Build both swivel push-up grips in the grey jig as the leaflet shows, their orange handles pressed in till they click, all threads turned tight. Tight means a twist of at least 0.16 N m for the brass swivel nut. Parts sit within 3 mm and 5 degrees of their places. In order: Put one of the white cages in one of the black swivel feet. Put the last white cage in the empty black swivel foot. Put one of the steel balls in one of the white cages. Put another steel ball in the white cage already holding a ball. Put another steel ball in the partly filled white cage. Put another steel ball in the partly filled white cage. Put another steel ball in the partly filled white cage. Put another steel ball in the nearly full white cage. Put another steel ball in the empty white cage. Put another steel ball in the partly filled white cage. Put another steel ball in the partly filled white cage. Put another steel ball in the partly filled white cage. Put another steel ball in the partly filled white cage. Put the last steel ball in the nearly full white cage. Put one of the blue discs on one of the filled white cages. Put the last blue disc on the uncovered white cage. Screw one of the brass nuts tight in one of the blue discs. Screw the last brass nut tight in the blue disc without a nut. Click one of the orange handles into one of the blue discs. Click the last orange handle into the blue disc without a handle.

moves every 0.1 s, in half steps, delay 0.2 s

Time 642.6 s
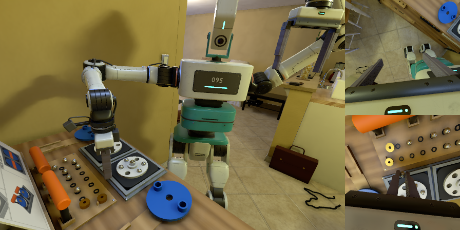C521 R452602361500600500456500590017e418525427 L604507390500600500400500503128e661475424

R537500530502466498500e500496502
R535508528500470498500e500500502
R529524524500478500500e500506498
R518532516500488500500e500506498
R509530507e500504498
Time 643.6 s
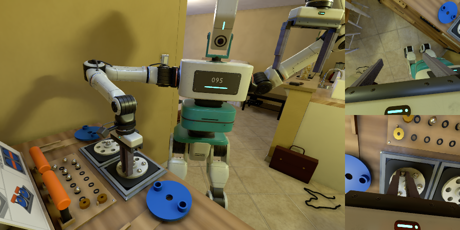C521 R465609371500600500426500567017e418526428 L604507390500600500400500503128e661475424

R500500500500498500511
hold
R500500500500500500500
hold
hold
hold
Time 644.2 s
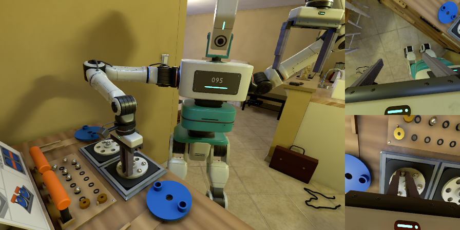C521 R465609371500600500425500566017e418526428 L604507390500600500400500503128e661475424

R498486500
R496462498
R479452488
R447462472
R422480461
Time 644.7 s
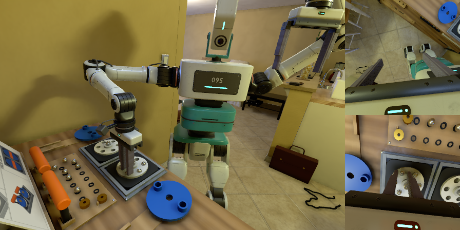C521 R464605371500600500425500566028e418525429 L604507390500600500400500503128e661475424

R411494453
R409504451
R411508453
R420508459
R434510464e508494479
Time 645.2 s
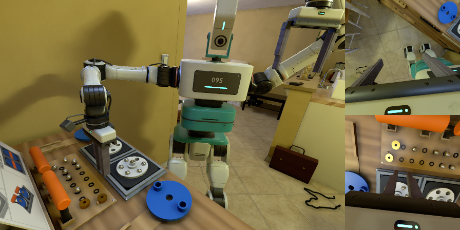C521 R445600360501600500425500566028e417525430 L604507390500600500400500503128e661475424

R451516472
R468520482
R483520492
hold
hold
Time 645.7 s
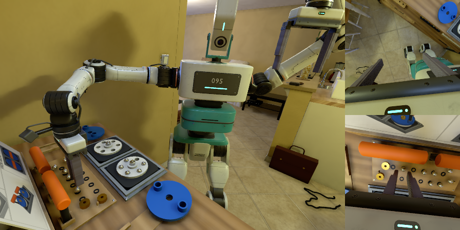C521 R429604352501600500425500566028e419525426 L604507390500600500400500503128e661476424

R500500500
hold
R500512500
R500528500
R500538500
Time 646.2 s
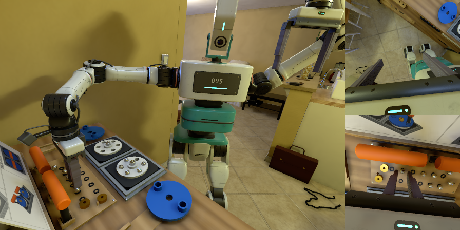C521 R428605351500600500425500566028e419525425 L604507390500600500400500503128e661476424

R500536500
R500524500
R500510500
hold
hold
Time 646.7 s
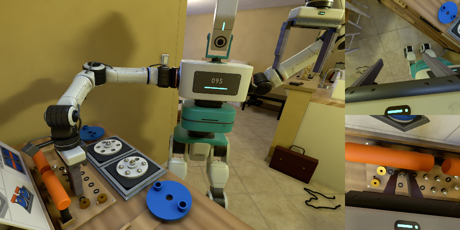C521 R428613352500600500425500566028e419527424 L604507390500600500400500503128e661476424

R500500500500500500485
hold
hold
hold
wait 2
R500486500
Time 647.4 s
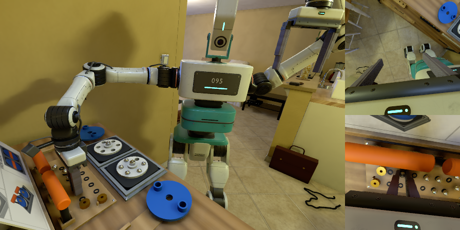C521 R428613351500600500425500566017e419527424 L604507390500600500400500503128e661476424

R502460502500500500494
R515442514
R536440536
R556454555
R570478571
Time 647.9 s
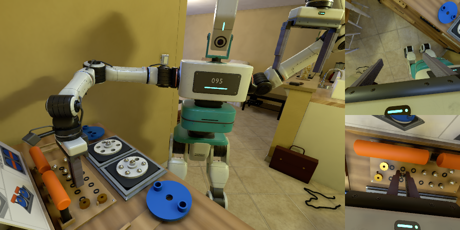C521 R430604354500600500425500566017e418526427 L604507390500600500400500503128e661476424

R578494577
R579498580
R579500580
R579500580
R578500577
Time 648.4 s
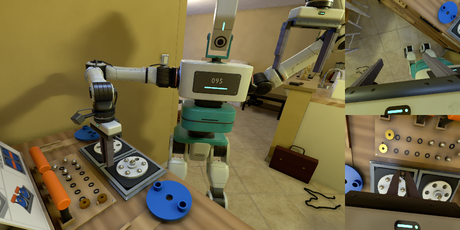C521 R450599373499600499425500566017e415527439 L604507390500600500400500503128e661476424

R574502571e499496510
R558518557
R536538536
R518546518
R507538507
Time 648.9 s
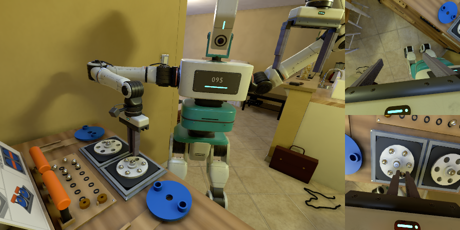C521 R468602391499600499425500566017e414527444 L605507390500600500400500503128e661475424

R502524502
R500510500
hold
hold
R500500500500500500511
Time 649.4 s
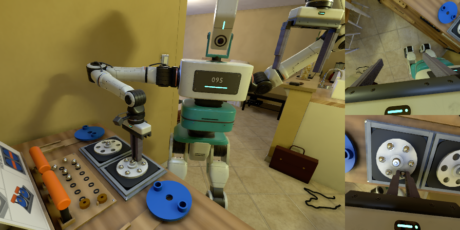C521 R469609393500600500425500566017e414529443 L604507390500600500400500503128e661475424

hold
hold
hold
R500496500
R498478500
R492458497
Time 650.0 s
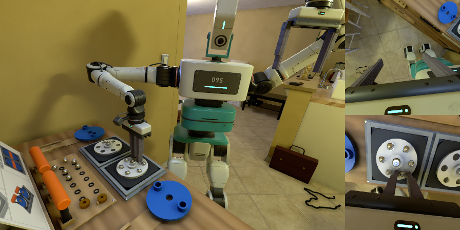C521 R469609393500600500425500566028e414529443 L604507390500600500400500503128e661475424

R467456492
R439464485
R420482481
R410498479
R404504479
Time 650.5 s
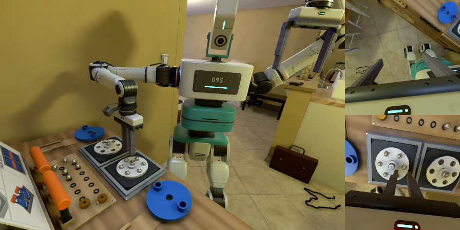C521 R460599390500600500425501566028e414529449 L604507390500600500400500503128e661475424

R404504479
R404504477
R406504477
R412504480
R418506480
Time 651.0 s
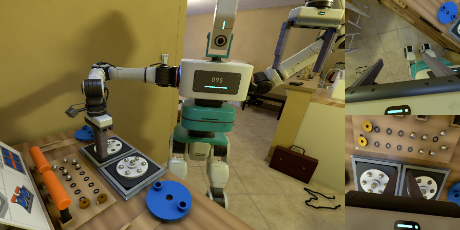C521 R434600384501600500425501566028e413530457 L604507390500600500400500503128e661475424

R430508482
R443510485
R463516490
R478522495
R490516499
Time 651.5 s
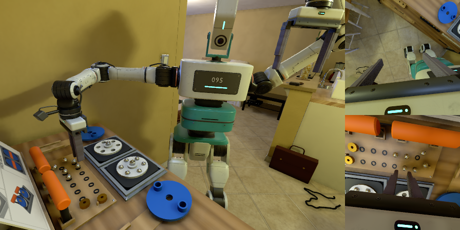C521 R414602380501600500425500566028e413530455 L604507390500600500400500503128e661475424

hold
hold
hold
R502518502
R502534502
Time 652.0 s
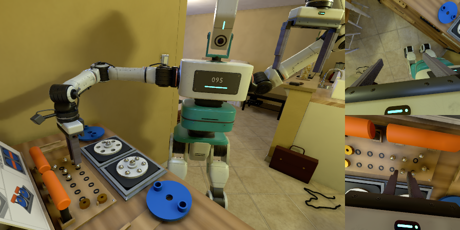C521 R413605379500600500425500566028e413530454 L604507390500600500400500503128e661475424

R502538502
R502530500
R500518500
hold
hold
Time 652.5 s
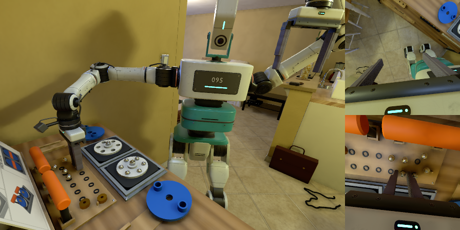C521 R413613380500600500425500566028e413530454 L604507390500600500400500503128e661475424

R500498500498500502485
hold
R500500500500500500500
hold
R502498500
